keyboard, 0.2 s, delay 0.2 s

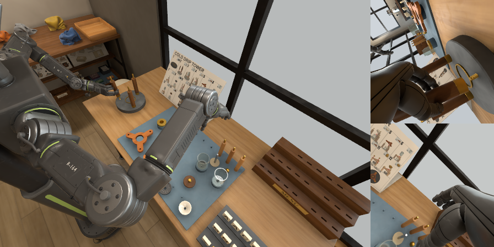R 113 485 396, 0 100 0, 74 0 67, 81, tips 13 -10 103, 18 89 104, 3 90 105, -11 90 102, -24 88 86. L -404 707 811, 70 32 63, -67 0 74, 19, tips 12 -23 104, 20 -55 106, 5 -55 105, -9 -36 47, -18 -35 43. Base. Camera 820, 2 78 62, 100 -3 0

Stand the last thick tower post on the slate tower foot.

L> a1 x15
